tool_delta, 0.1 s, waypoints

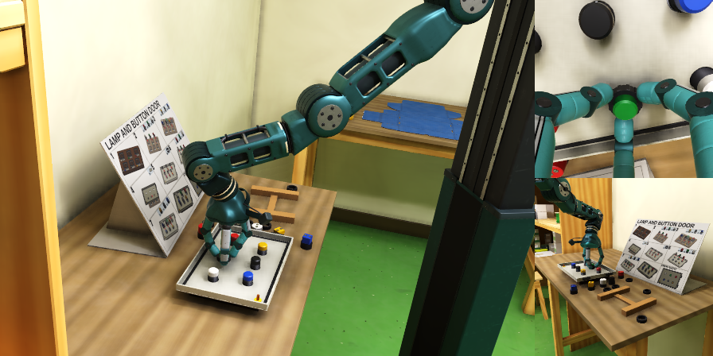R -35 649 999, 0 100 0, -85 0 -53, 26, tips 0 -20 152, 19 11 152, -19 11 152. Base. Camera 696, 4 42 91, 100 -9 0

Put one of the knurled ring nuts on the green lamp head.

R501501501500500606485t500508497i491493496m510495496 B500500500
